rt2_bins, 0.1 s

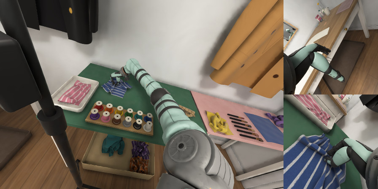R 641 -541 11, 0 1 -100, 93 36 0, 0, tips 14 27 103, 17 38 104, 4 35 104. L 666 221 168, 0 0 -100, -99 -16 0, 81, tips 13 10 103, 18 -89 104, 3 -89 105. Base. Head -55 30. Camera 213 -74 498, 31 -71 -63, -78 -57 26

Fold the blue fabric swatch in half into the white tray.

0 128 128 128 128 128 128 255 128 128 128 128 128 128 128 128 128 128 128 128 128 128 128 0 128 128 128 128 128 128 128 128 128 128 128 128 128 128
